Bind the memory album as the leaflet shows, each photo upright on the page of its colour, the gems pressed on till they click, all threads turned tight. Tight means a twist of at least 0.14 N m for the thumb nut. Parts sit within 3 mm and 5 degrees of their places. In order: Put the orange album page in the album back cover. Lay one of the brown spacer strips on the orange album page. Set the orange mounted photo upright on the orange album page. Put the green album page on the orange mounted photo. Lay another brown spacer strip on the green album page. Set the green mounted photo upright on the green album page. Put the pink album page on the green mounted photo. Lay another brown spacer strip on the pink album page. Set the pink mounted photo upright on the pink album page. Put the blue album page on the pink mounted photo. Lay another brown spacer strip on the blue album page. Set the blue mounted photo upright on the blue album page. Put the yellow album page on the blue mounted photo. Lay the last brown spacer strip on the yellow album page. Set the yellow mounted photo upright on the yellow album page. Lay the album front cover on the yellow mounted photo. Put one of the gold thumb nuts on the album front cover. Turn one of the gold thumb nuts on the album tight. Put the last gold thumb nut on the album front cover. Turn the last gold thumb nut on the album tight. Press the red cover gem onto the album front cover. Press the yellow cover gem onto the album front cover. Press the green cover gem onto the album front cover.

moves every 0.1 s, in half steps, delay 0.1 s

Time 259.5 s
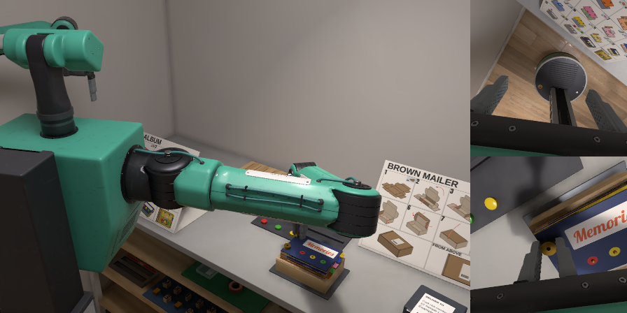C527 R546707518499600499547500412020e556623430 L369613578499600500597501478110e280572552

R500496498499612496500
R500496498500612498500e501504504 Le503500504
R500496498500612500500
R500496498500612500500
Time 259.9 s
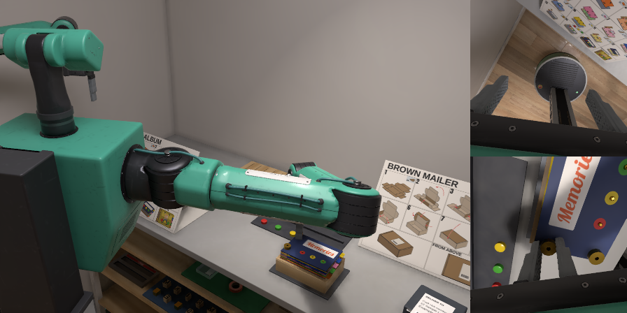C527 R546707518500600499467499406020e556623430 L369613578499600500597501477110e280571552

R500498498500604498500
R500498498500566498500
R500496498500516498510
R500496498500458498508
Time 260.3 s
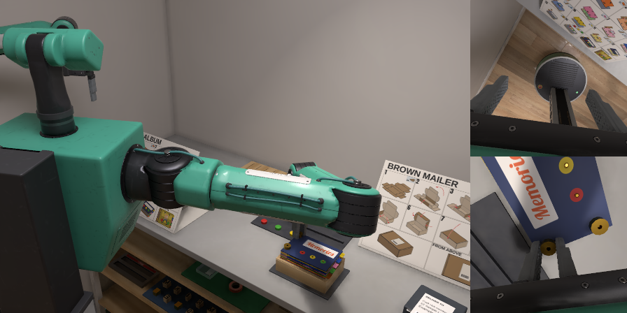C527 R546707518500600499420499440021e556623431 L369613578499600500597501478110e280571552

R498498498500412500500e498502502
R498498498500392500500
R498498498498388500500
R497498496498388500500
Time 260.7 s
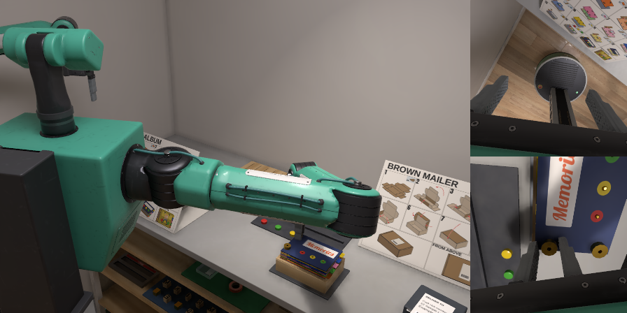C527 R546706518500600499470499405028e556623430 L369613578499600500597501478110e280571552

R498498498500388500500
R498498498500390500500e498502502
R498498498500388500500
R498496500500388500500
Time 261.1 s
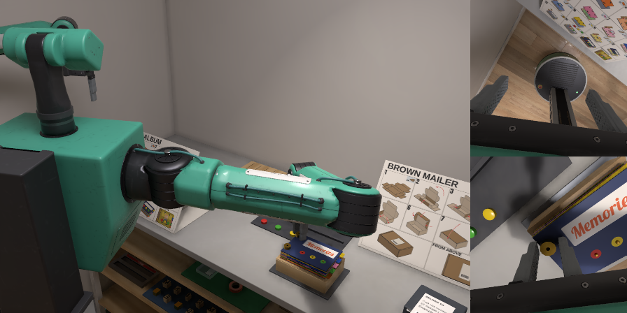C527 R546707518500600499550499414028e556622431 L369613578499600500597501478110e280571552

R498498498498390500500
R498498498500388500500
R498498498500388502500e498504500
R498496498500390500500
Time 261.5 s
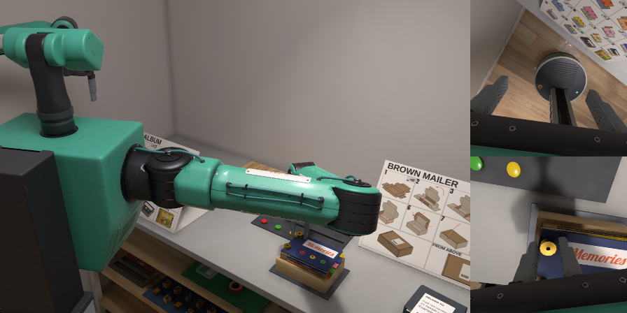C527 R546707518500600499598499479028e556622431 L369613578499600500597501478110e280571552

R500496500500388500500
R498498498498388500500
R498498498498388500500
R498498498500388500500
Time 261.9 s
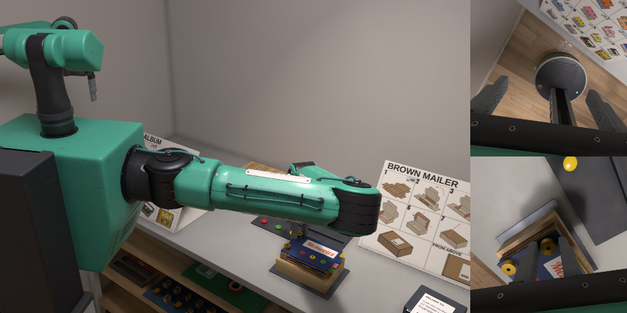C527 R546706518500600498582501557028e556622431 L369613578499600500597501478110e280572552

R498498500500396502500e500504500 Le503500504
R498498498500436500500
R500496500500484500484
R497498496500542500500
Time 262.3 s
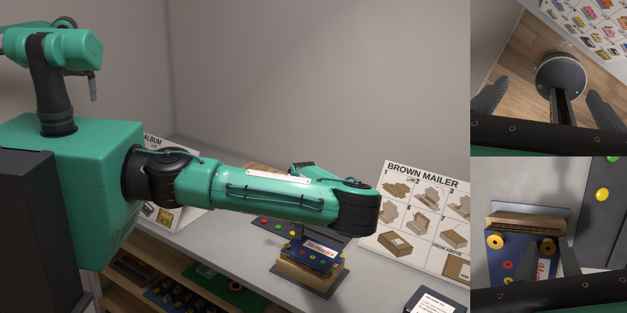C527 R546706518501600499536501593028e556623431 L369613578499600500597501477110e280572552

R498498498500588500500
R498498498500608500500
R498498498500610498500
R498498498502612498490
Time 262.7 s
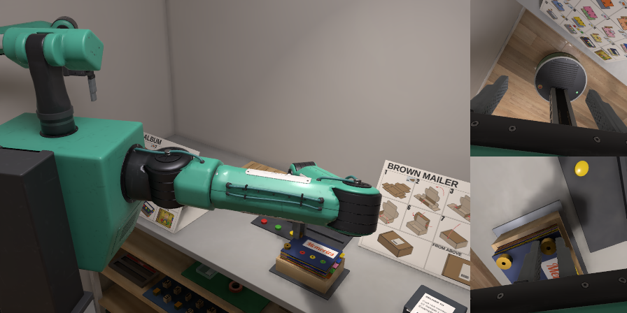C527 R546707518500600498584501555020e556622431 L369613578499600500597501478110e280572552

R498498498502612498500e498504500
R500498498502612498500
R500498498502612498500
R500498500502612498500
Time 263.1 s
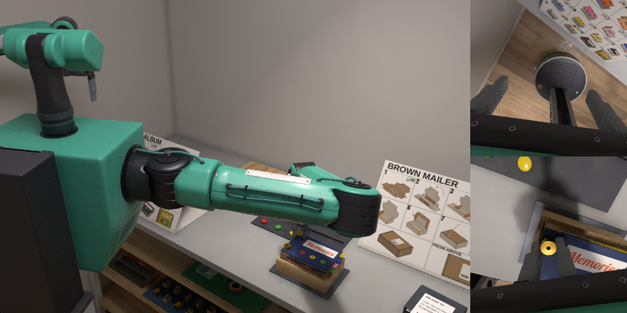C527 R546707518500600499597500475020e556623431 L369613578499600500597501478110e280572552

R500498500500610498500
R500498500500610498500e500504502 Le503500504
R500498498500612498500 Le502494500
R500498498500612498500
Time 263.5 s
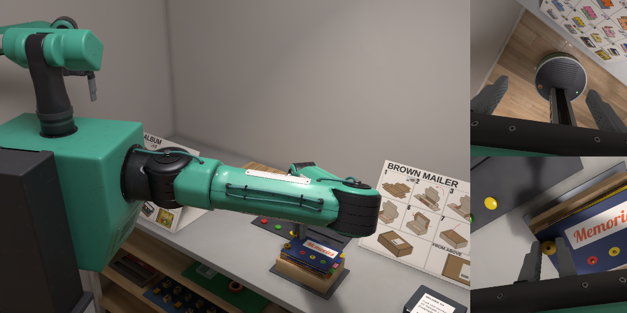C527 R546707518499600499547499412020e556623431 L369613578499600500597501477110e280572552

R500498498500612498500
R500498498500612498500
R500498498500610498500
R500498498500610498500e498504502
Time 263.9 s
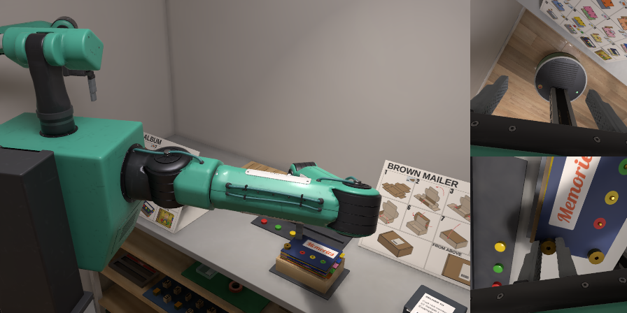C527 R546707518499600499467499406020e556623430 L369613578499600500597501478110e280571552

R500498498500604498500
R500496498500566498500
R499496496500516498510
R499498496500458498508
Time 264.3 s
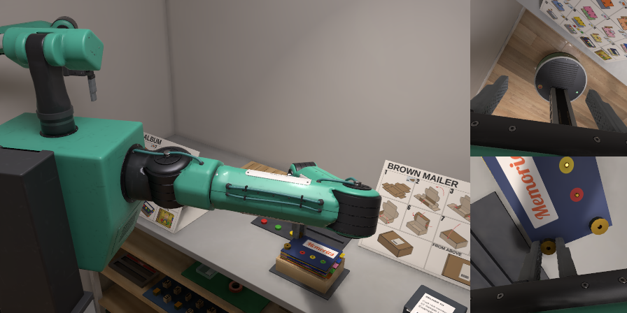C527 R546707518499600499420499440021e556623430 L369613578499600500597501478110e280571552

R500498498500414500500
R498498500498392500500
R498498498498388500500
R498496498500388500500e498502502
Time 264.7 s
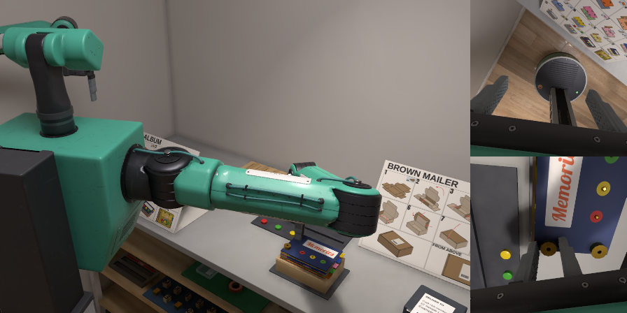C527 R546707518500600498470498404028e556622431 L369613578499600500597501478110e280571552

R498498498500388500500
R498498498500390500500
R498498498500390500500
R498496498500388500500
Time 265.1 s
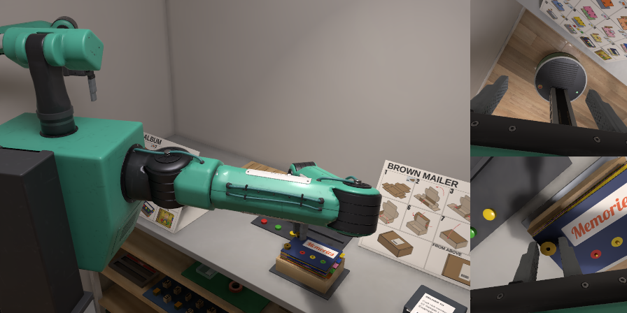C527 R546707518500600498550499413028e556622431 L369613578499600500597501478110e280571552

R498496498500388500500e498502502
R498498498500388500500
R498498498500388500500
R498498498498390500500
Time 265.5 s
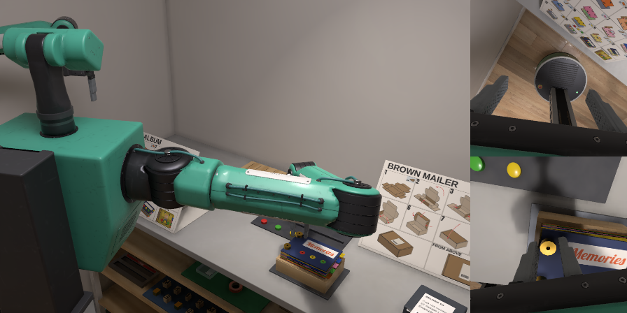C527 R546706518501600499598499479028e556622431 L369613578499600500597501478110e280571552

R498498498498388502500e499502504
R498498500500388502500
R500498500500388500500
R498498498500388500500
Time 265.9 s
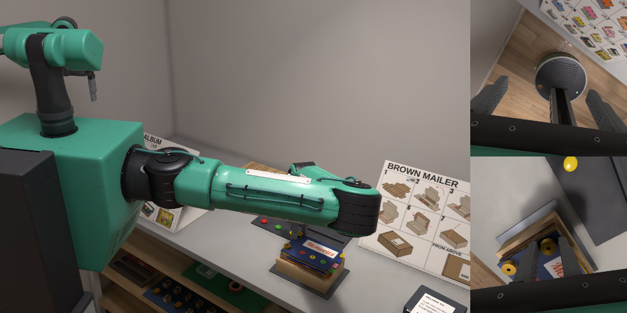C527 R546707518500600499582501557028e556622431 L369613578499600500597501478110e280571552

R498498498498396500500
R498498498500436500500
R498498498500476500500
hold
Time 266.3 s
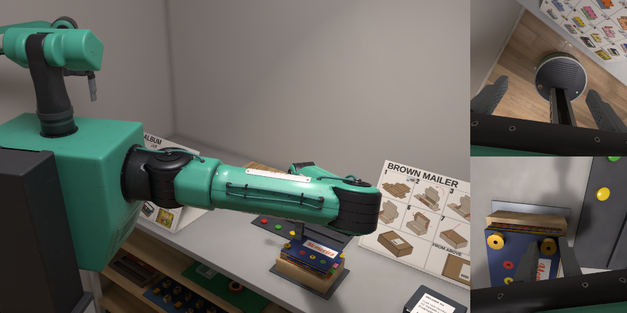C527 R546707518500600499536501593028e556622431 L369613578499600500597501478110e280571552

hold
R498498498500546500484e498506500
R498498498500592500500
R500498498502610498500
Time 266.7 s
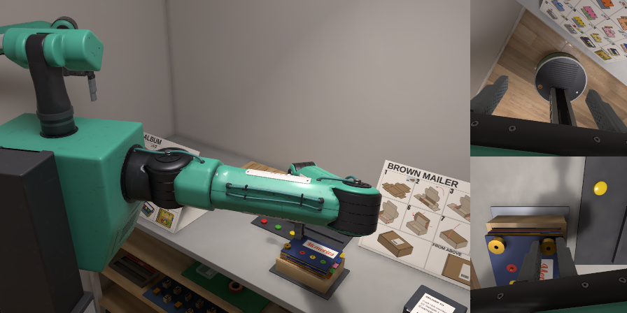C527 R546707518500600498555501584021e556622431 L369613578499600500597501478110e280571552

R498498498502612498500
R498496498502612500500
R498496498500612500500
R500498498500612500500
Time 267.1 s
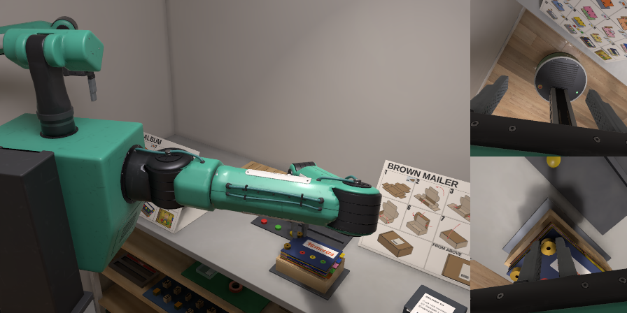C527 R546707518500600499599500516020e556622431 L369613578499600500597501478110e280571552

R500498498502610498500e500506502 Le503500504
R500496498502612498500
R500496498500612498500
R500498498500612498500
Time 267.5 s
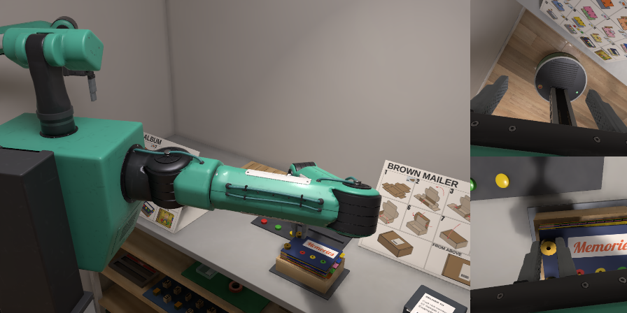C527 R546707518500600499578500438020e556623430 L369613578499600500597501478110e280571552

R500498498500610498500
R500496498500610498500
R500496498500612498500e498504500
R500496498500612498500
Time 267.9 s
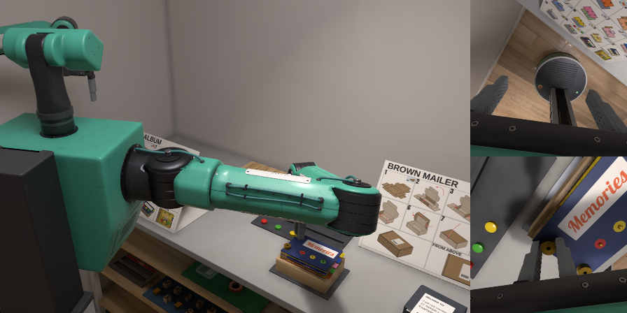C527 R546707518500600499508499400020e556622431 L369613578499600500597501478110e280571552

R500496498500612498500
R500496498500612498500
R500498498500604498500
R500498498502566498500
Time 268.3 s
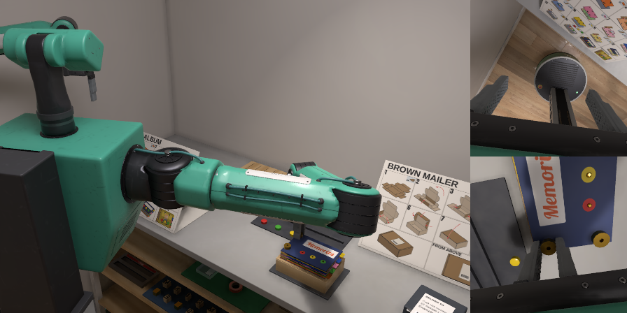C527 R546707518500600499432499426020e556623431 L369613578499600500597501478110e280571552

R500496498502516498510
R500496498500458500508e498504500
R498498498500412500500
R498498498500392500500
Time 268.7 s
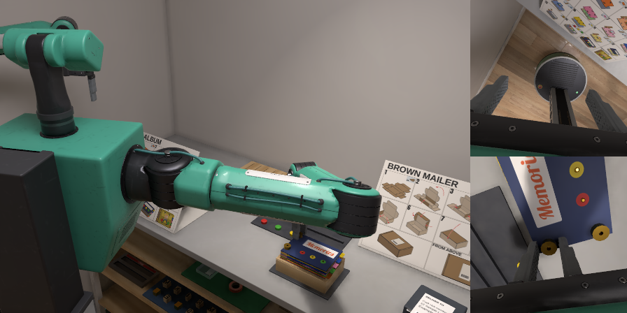C527 R546706518500600499434499424028e556623430 L369613578499600500597501478110e280572552

R498498498498388500500
R498498498500388500500
R498498498500388500500
R498498498500390500500e500504502 Le503500504
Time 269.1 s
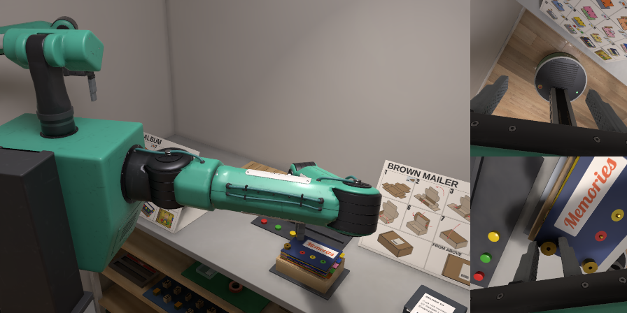C527 R546707518500600499512499401028e556622431 L369613578499600500597501478110e280572552

R498498498500390500500
R498496500500388500500
R498498498498388500500
R498498498500388500500
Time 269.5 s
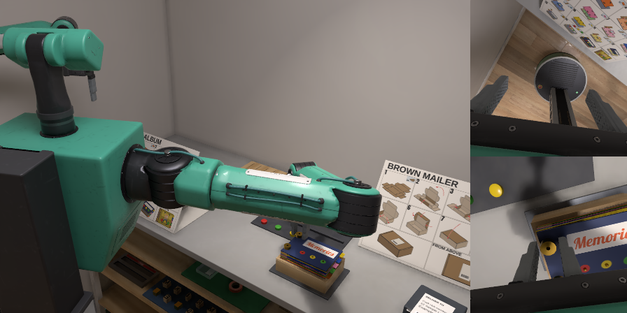C527 R546707518500600498581499441028e556622431 L369613578499600500597501478110e280572552

R498498498500388500500
R497498496500390500500e498504500
R498496498500390502500
R500496500498388502500
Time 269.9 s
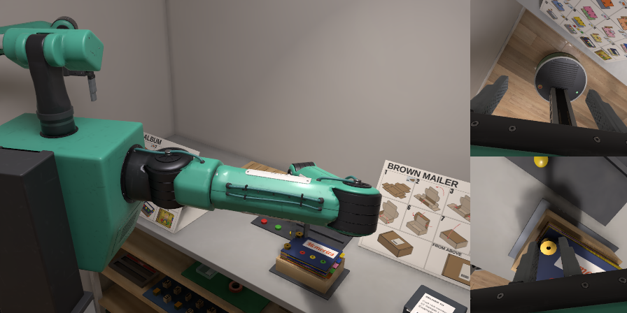C527 R546707518500600499598500519028e556622431 L369613578499600500597501478110e280572552

R500498498498388500500
R498498498500388500500
R498498498500396500500
R498498498500436500500
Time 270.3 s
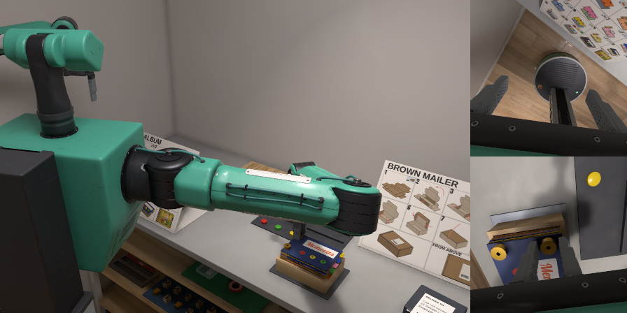C527 R546706518500600499552501585028e556622431 L369613578499600500597501478110e280572552

R498498500500484500484
R498496500500542500500e500508502 Le503500504
R498498498500588500500
R498498498502608500500
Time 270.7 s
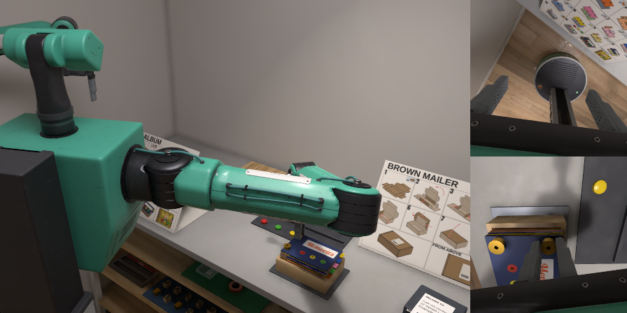C527 R546707518500600498555501583020e556622431 L369613578499600500597501477110e280572552

R498498498502612498500
R498496498500612498490
R498496498500612498500
R500496498502610498500
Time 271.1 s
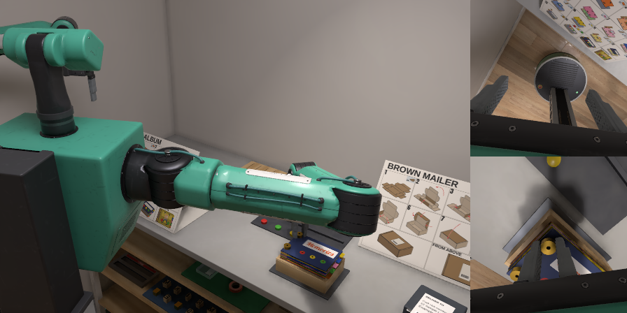C527 R546707518500600498599501516020e556622431 L369613578499600500597501478110e280572552

R500496498502610498500e498504500
R500496500502612498500 Le502494498
R500498500500612498500
R500498500500612498500
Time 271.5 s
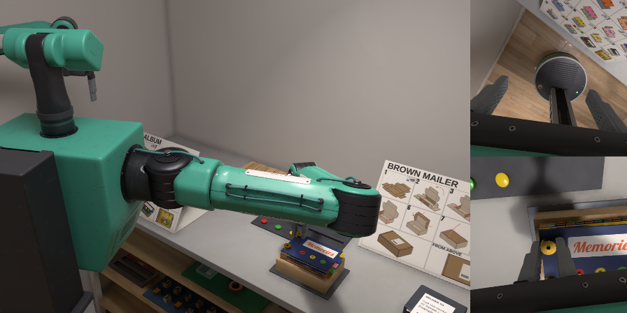C527 R546707518499600499579500438020e556623430 L369613578499600500597501478110e280571552

R500496500500612498500e498506500
R500496498499612496500
R500496498499612496500
R500496498500612498500
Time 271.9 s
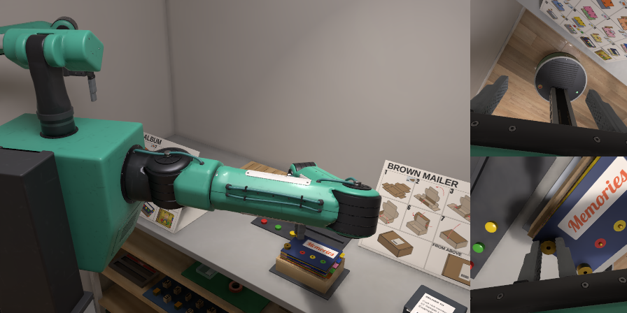C527 R546707518500600499508499400020e556623430 L369613578499600500597501478110e280571552

R500496498500612498500
R500496498500610498500
R500498498500602498500
R500498498500566498500e498504500
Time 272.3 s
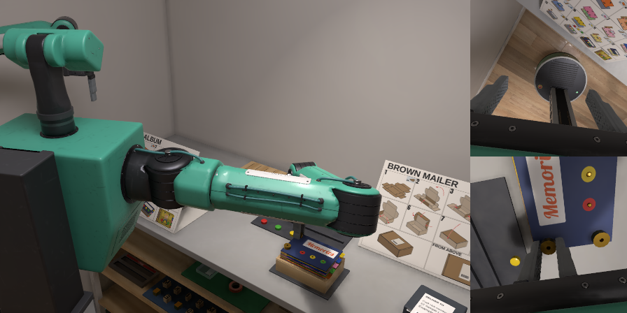C527 R546707518500600499432499426020e556622431 L369613578499600500597501478110e280571552

R500496498500516498510
R500496498500458500508
R499498496500412500500
R497498496500392500500
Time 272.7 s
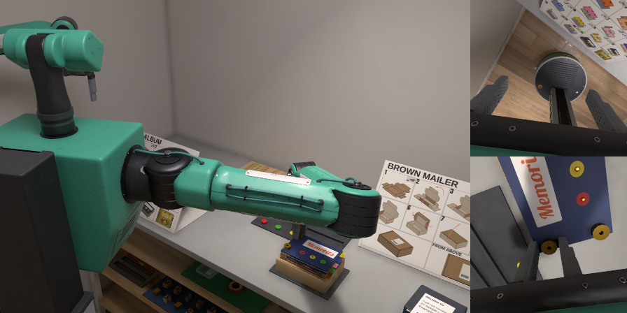C527 R546706518500600499435499424028e556623430 L369613578499600500597501478110e280571552

R498498498500390500500
R498498500500388500500
R498498500500388500500e501504504 Le503500504
R498498498500388500500
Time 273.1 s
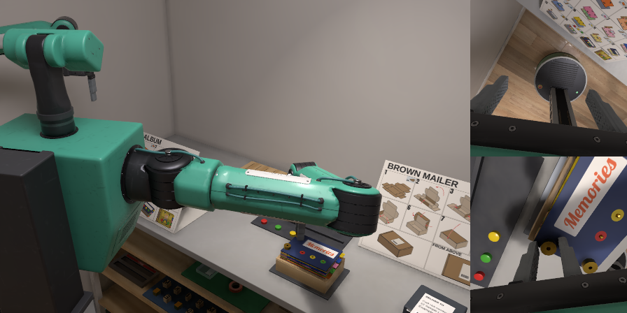C527 R546707518500600499511499401028e556622431 L369613578499600500597501478110e280571552

R498496498500388500500
R497498496498390500500
R498498498500388500500
R498498500500388500500
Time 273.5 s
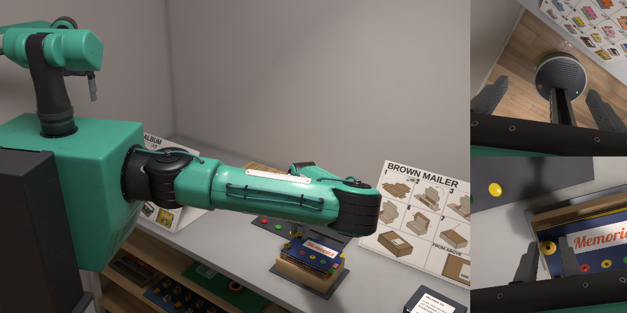C527 R546707518500600498581499441028e556622431 L369613578499600500597501478110e280571552

R498498498500390500500
R498496498500388500500e498504500
R500498498500388500500
R500498498500390500500
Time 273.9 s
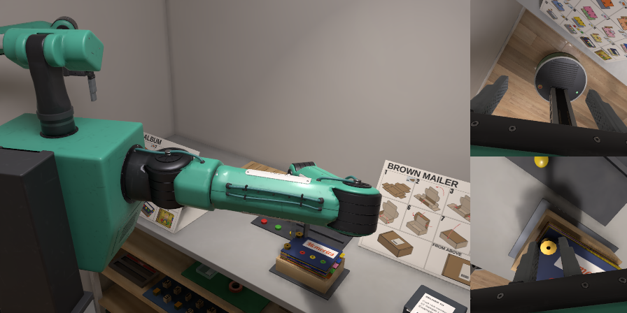C527 R546707518500600499598500520028e556622431 L369613578499600500597501478110e280571552

R498498498498388500500
R498498498498388500500
R498496500500396502500
R498498498500434502500
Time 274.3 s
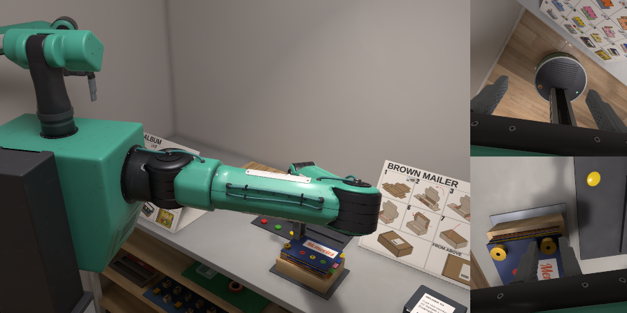C527 R546707518501600499552501585028e556622431 L369613578499600500597501478110e280572552

R498498498500476500500
R498498498
hold
hold
hold
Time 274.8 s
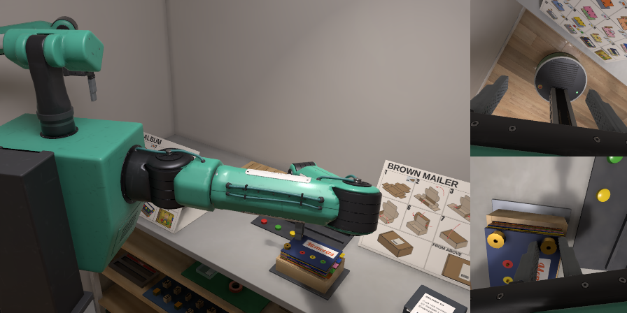C527 R546707518500600499535501594028e556622431 L369613578499600500597501478110e280572552

R498500498500508500484
R498500498500546500500
R498500498500588498500
R498498498500608498500
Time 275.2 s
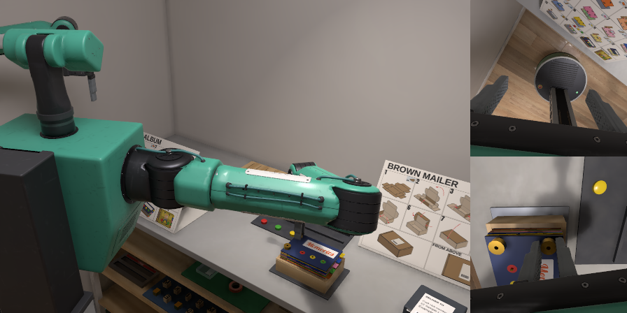C527 R546707518500600499555501583020e556622431 L369613578499600500597501478110e280572552

R498498498502610500500
R498498498502610500500
R498498498502612498500
R498498498500612498500
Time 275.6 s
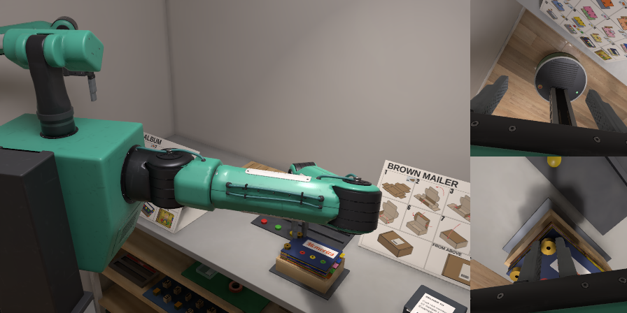C527 R546707518500600499599500516020e556621431 L369613578499600500597501478110e280572552

R498498498500612498500e498504502
R498498498500612498500
R500498498500610498500
R500498498500612498500
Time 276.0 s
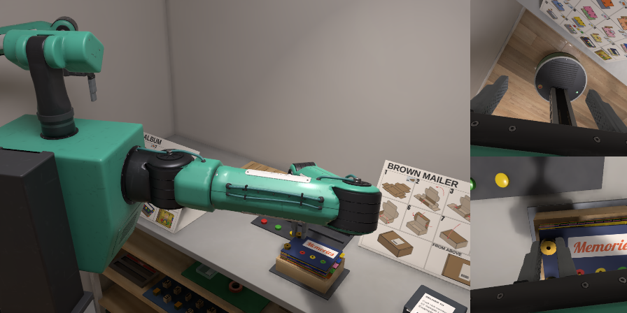C527 R546707518499600498579499438020e556622431 L369613578499600500597501478110e280572552

R500498498500612498500
R500498498500612498500
R500498498500612498500e500506502 Le503500504
R500498498500612498500
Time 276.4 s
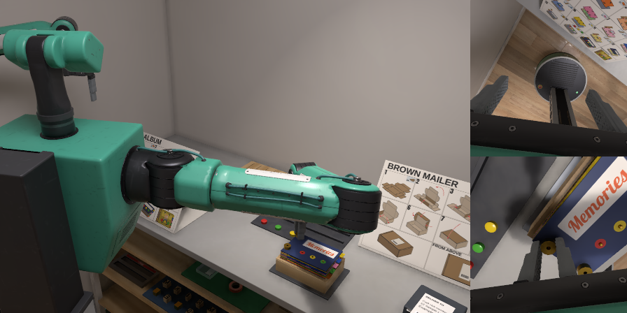C527 R546707518499600499508499400020e556621431 L369613578499600500597501478110e280572552

R500498498500612498500
R500498498500610498500
R500498498500604498500
R500498498500566498500
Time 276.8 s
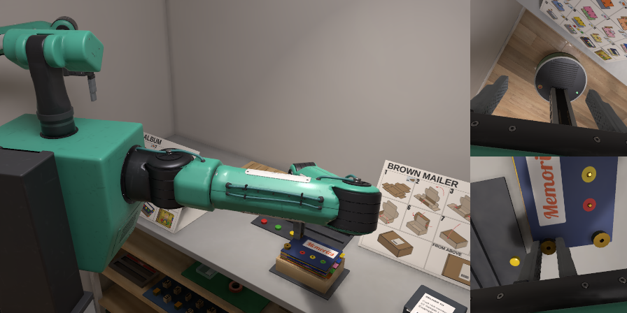C527 R546707518499600499432499426020e556622431 L369613578499600500597501478110e280572552

R500498498500516498510
R499498496500458498508
R499498496500412500500
R498498498500392500500e498504502
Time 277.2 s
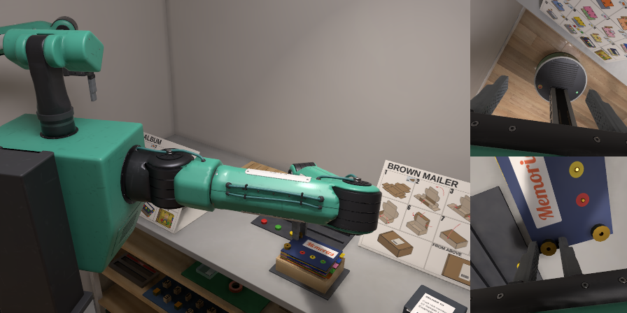C527 R546707518500600499434499425028e556621431 L369613578499600500597501477110e280572552

R498498500500388500500
R498496500500388500500
R498496498500388500500
R496498499498388500500
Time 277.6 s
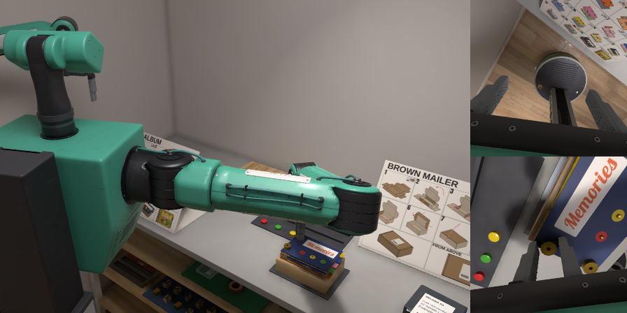C527 R546707518500600499511499401028e556622431 L369613578499600500597501478110e280572552

R498498498500390500500
R498498498500390500500
R498498498500388500500e500506502 Le503500504
R498498498500388500500
